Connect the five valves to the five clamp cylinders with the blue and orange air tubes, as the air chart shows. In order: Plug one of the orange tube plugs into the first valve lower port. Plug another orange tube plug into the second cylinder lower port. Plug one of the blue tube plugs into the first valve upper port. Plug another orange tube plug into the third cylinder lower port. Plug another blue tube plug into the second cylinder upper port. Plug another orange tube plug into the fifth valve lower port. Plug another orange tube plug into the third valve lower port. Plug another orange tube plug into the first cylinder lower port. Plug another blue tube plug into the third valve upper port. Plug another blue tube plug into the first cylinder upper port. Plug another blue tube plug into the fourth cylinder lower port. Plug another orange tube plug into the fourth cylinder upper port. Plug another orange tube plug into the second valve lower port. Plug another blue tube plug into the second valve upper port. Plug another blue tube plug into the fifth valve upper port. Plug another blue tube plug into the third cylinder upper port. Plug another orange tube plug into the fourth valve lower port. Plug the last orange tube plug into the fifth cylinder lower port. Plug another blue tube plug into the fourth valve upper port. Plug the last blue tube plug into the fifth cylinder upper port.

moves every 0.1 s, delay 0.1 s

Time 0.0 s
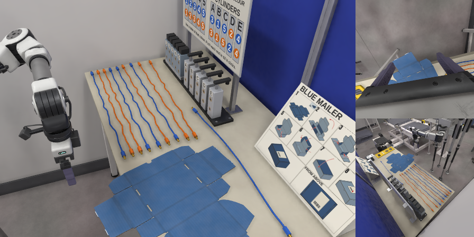C540 R423671393500600499467501594110e377612471

hold
B503501500
B511505500
B522510500
B533516500
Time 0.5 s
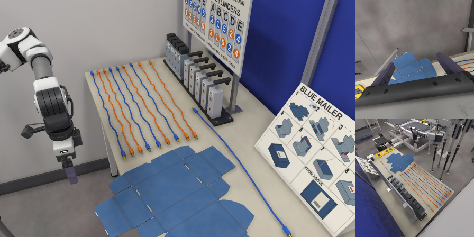C540 R426671395500600500467501594110e379612473

B542520501
B550523501
B555525501
B558527500
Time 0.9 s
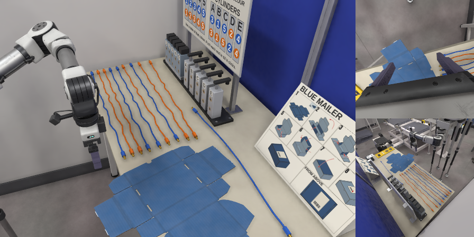C540 R441671410500600499467501594110e392612486

B559528500
B557527500
B554525501
B549523501
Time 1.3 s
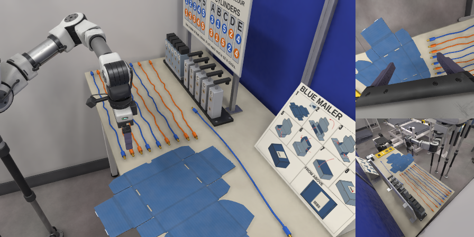C540 R461672430500600499467501594110e412612506

B541519500
B532515500
B522510500
B511505500
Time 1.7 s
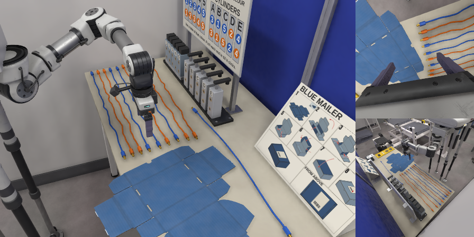C540 R474672443500600499467501594110e426612520

hold
hold
hold
hold
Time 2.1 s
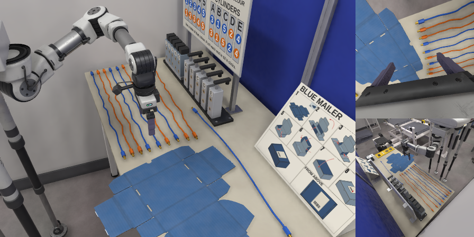C540 R475671444500600499467501594110e429612522

hold
hold
R500500502500499500460
R499500511500496501460
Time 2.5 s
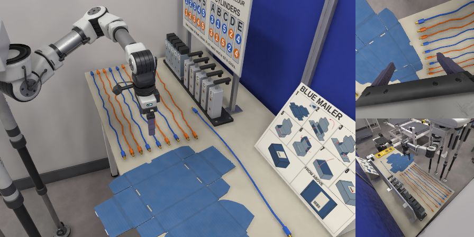C540 R475671444500600499467501594110e429612522

R499500522499493501460
R498500536499488502500
R498500546499484502500
R498500552499482502460
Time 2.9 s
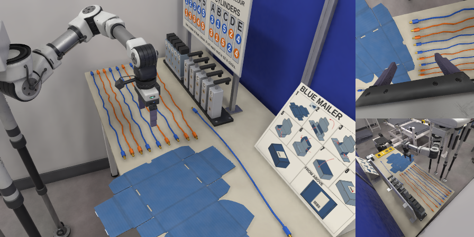C540 R475671456498600498454501589093e422613527

R497500555498482503460
R497500556498482503460
R497500554498481503460
R498501548498481502460
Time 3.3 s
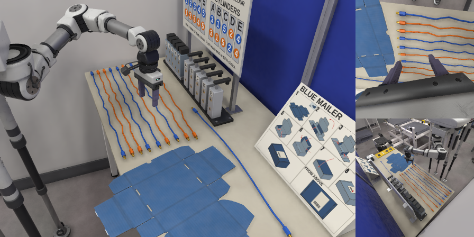C540 R474671480495600494432501573063e406615537

R499502541498481502467
R499503533498482502500
R499503527498482502500
R499504524498481501500
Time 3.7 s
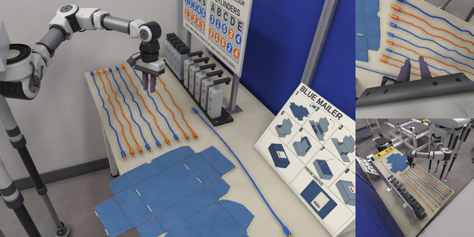C540 R473672497494599489414501551023e396616541

R500505522498481501500
R500505522497481501500
R500504521497481501500
R500504522497481500500
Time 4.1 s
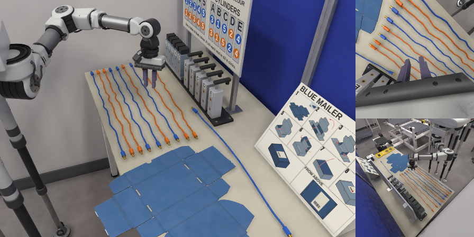C540 R473675506496599483403500524023e390618543

R500504522497481500500
R500505522497481500500
R500505521497482500500
R500505522497482500500
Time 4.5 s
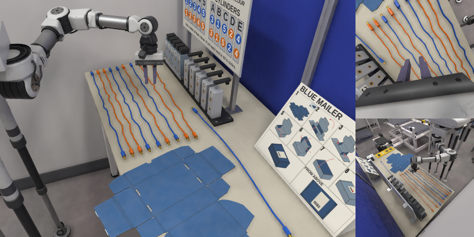C540 R473676516502598479400501496023e384620544

R500504522497481500500
R501504523498481499500
R501504523498481499500
R501504522497481498500
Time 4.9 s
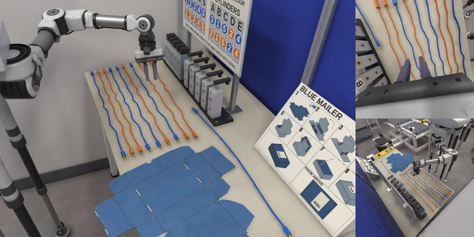C540 R474678525508597476405500468023e379622545

R501505522497481498500e487502501
R501505523497481498500e487499500
R501504523498481498500e488500500
R501504523498481498500e490505501
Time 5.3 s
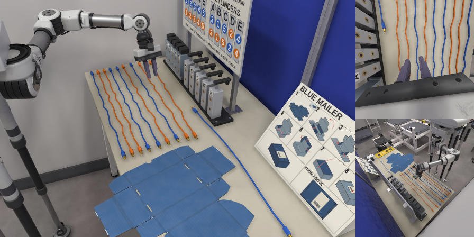C540 R474680535518595475418500442023e374622546

R500504523498482498500e491505501
R501505523498482498500e490503500
R501505524498481497500
R501504524499481497500
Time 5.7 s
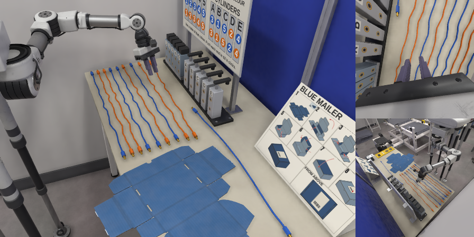C540 R475682545527594478438500422023e370624546

R500504524499481497500
R500504524499481497500
R501504523499482497500
R501502514499489498500
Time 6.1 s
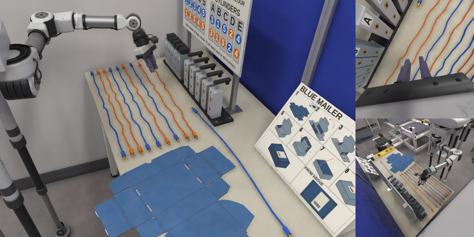C540 R475684556536592485462500407023e365625546

R500501505
hold
hold
R500501510500492499500
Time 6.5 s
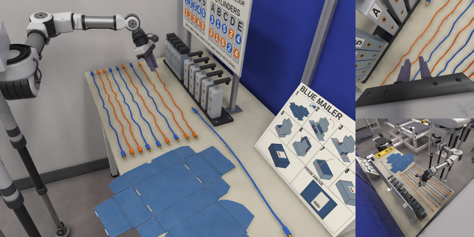C540 R475685558538591487468500405023e364625546

R500503520500484498500
R500504525500481497500
R500505525500481497500
R500505525500481497500
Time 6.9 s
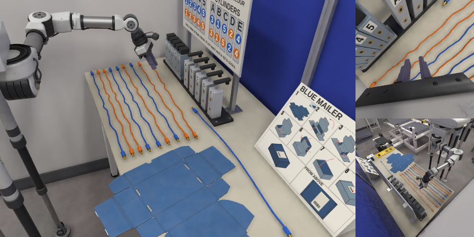C540 R475686566543590496490500401023e363625546

R500504525500481496500
R499504525501481496500
R499504525501481497500
R499504525501481497500
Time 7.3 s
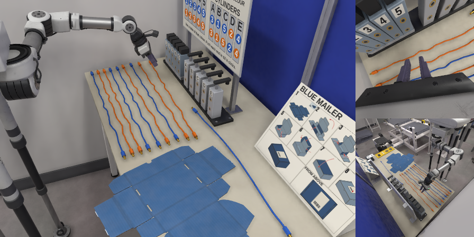C540 R475688577547588509518500402023e362624545

R500503526501481497500
R499504526502481497500
R499504525502481497500
R498504525502481497500
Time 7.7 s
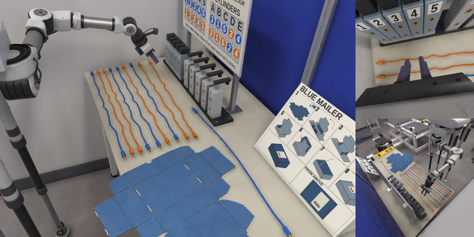C540 R475690588546586524546500411023e364622545

R498503525502481497500
R498504525502481497500
R498504525503481498500
R498504525503481498500
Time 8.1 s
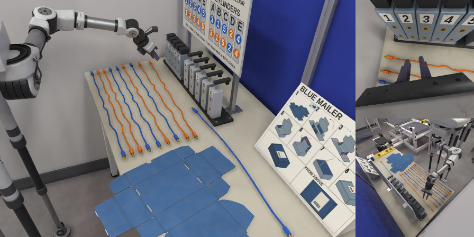C540 R474692599541583538569500427023e368620545

R498504523503481498500
R497504520503481498500
R497504515503481498500
R497505510503481499500
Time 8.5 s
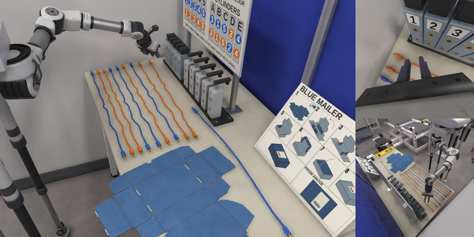C540 R473694609530580552586500450023e374620545

R497506507503481499500
R498506504503481499500
R497506502503481499500
R497506501504481499500
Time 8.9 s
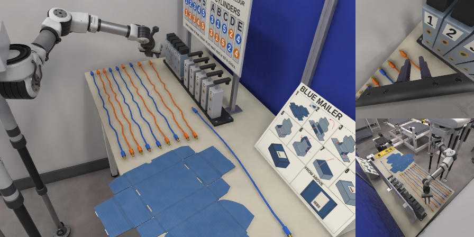C540 R472696611515578561597500476023e382622545

R497506501504481500500
R498506500503481500500
R497506500503481500500
R497506500503481500500
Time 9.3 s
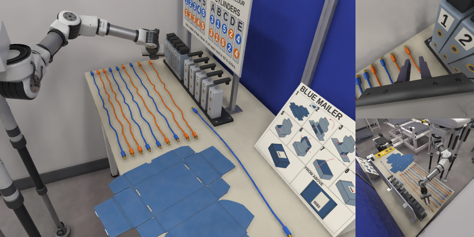C540 R471699612497574567600500504023e391624544

R497506500503481501500
R497505499503484501500
R498504499502488501500
R498501500501493500500
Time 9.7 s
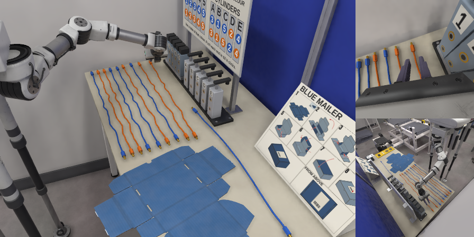C540 R469701612479571567596500529023e401629542

hold
hold
hold
hold
R497505509
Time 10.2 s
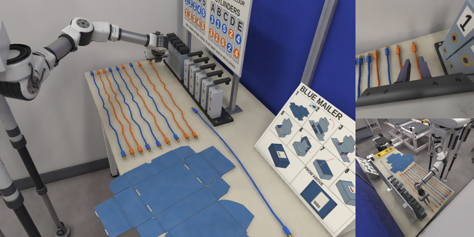C540 R469702612477571567594500533023e403630541

R494511519
R491515525500499501500
R490516527
R491517524
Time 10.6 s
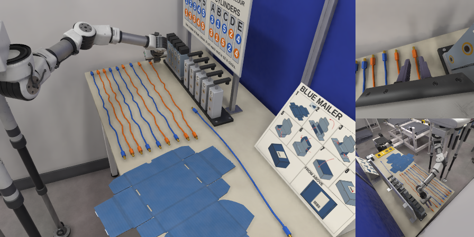C540 R466706620475571566594501534023e405634541

R493516519
R496514512
R498511506
R499506502
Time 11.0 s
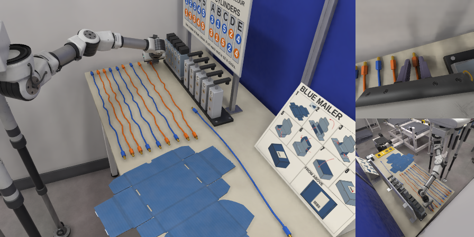C540 R464713627475571566594501534023e408641539

R500502501
hold
hold
R500500500500500500477
hold
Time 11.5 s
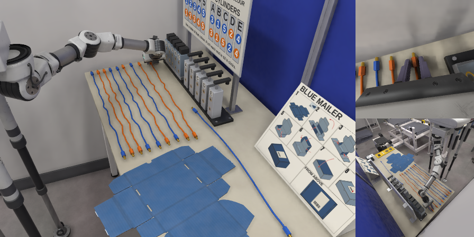C540 R464714627475571566594501534023e408643539

hold
hold
hold
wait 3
R501490500500504500500
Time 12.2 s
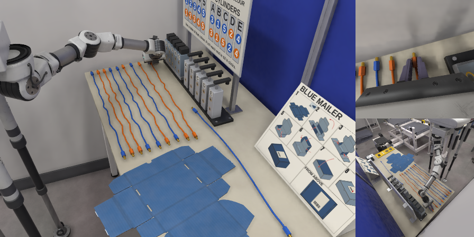C540 R464714627475571566594501534014e408643539

R501479500500508500500
R501471500500512500500
R502470499500515500500
R503476498500518500500
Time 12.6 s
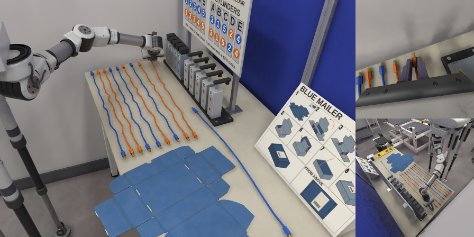C540 R464707627483570569597501524014e401636542

R504484497500518500500
R504490496500518500500
R504494495500519500500
R504497495500519500500
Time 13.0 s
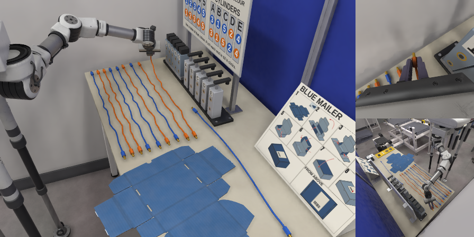C540 R466698626501570571600501497014e389627545

R504498495500519500500
R504498494500519500500
R504498494500519500500
R504497494499518500500
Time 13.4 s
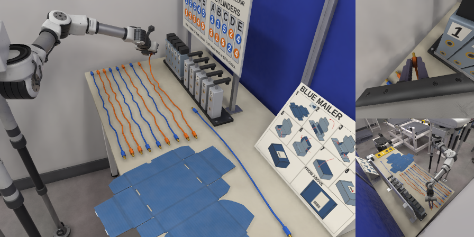C540 R468697623521570568595501469014e379624546

R503497494499518500500e484495500
R503498493500519500500e484494499
R504498493500519499500e486495499
R504499493500519500500e489499500
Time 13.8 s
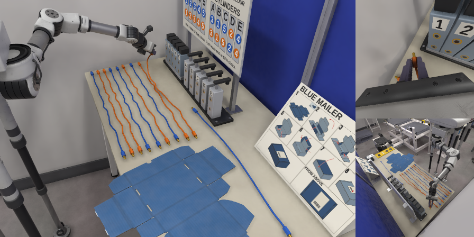C540 R469696620539570559583501444014e371622546

R505500494500519500500
R506503495500518500500
R508506497500518500500
R511510499500519500500
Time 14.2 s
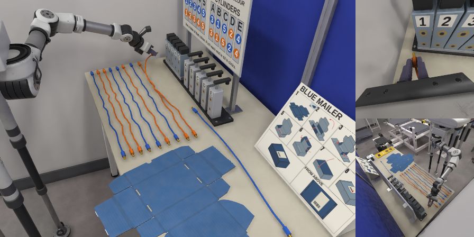C540 R471696618554570546565500424014e367624546

R512513501500519500500
R511513501500515500500
R509510501500511500500
R505505500501506500500
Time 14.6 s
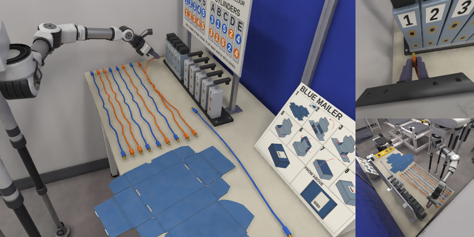C540 R476701618564570531543500410014e368639547

hold
hold
hold
hold
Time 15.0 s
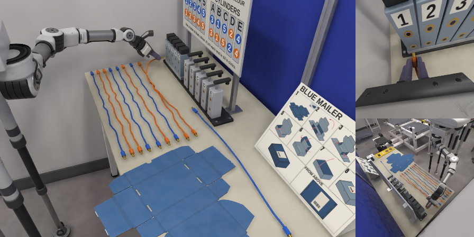C540 R477702618566570528539501408014e369642547

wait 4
R504499501499501500500
R508499501
R509499502
R508499502
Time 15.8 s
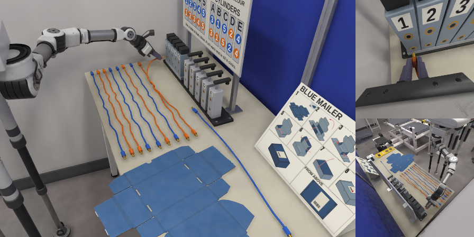C540 R479702618566570527538500407014e371643547

R507499502
R506499503
R507499503
R509500503
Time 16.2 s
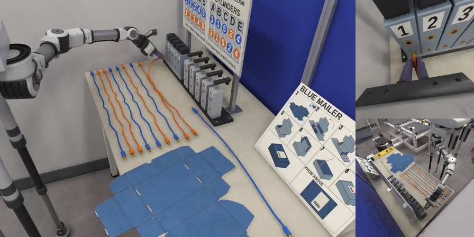C540 R482702619566570527538500407014e375643547

R509499504500500500500
R509499504
R509499504
R508499503
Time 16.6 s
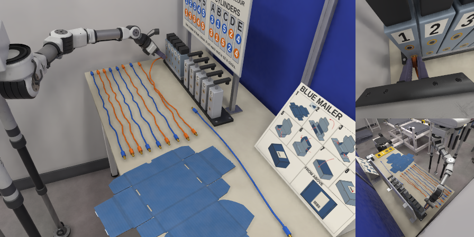C540 R484702620565572526538499407014e379644546

R506499502
hold
R502499501
R499500499
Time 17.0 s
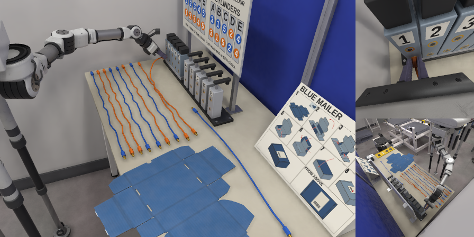C540 R485702620565572526538499407014e380644546

R498500499
hold
hold
R499499499499500500514
R499499499499500500508
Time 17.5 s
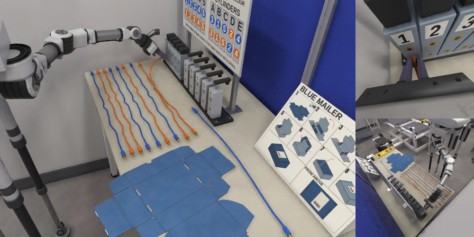C540 R485702620566571527538500408014e379644546

hold
hold
hold
hold
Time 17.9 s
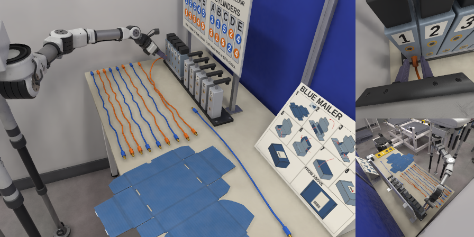C540 R485702620566571526538499408023e379644546

hold
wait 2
R494493497500504500500
R487486492501508500500
R484480482500513500500
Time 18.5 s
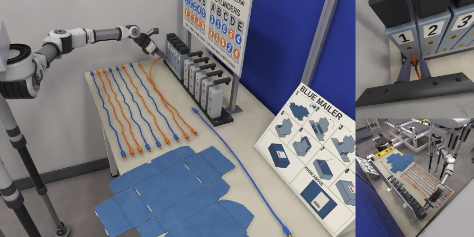C540 R483700619566571524535499406022e377644546

R486479472500516500500
R497485460500516500500
R508494450500515501500
R516500446499514501500
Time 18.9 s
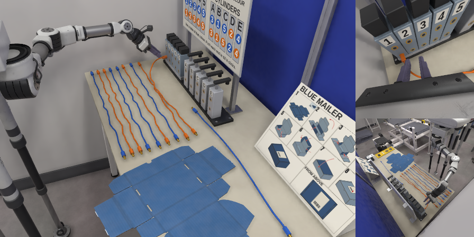C540 R479692605570571510514500401022e366642547

R518502446499513500500
R519503446500513500500
R518503446500513500500
R518503447499513500500
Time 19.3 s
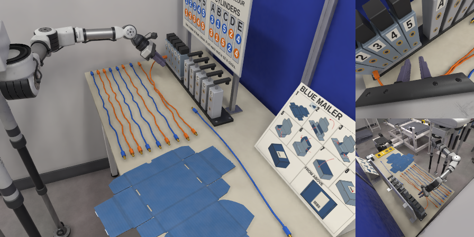C540 R487693582570571496494500400022e364641546

R518503447499513500500
R518502447500513500500
R517502447500513500500
R518503447499513500500e516497501
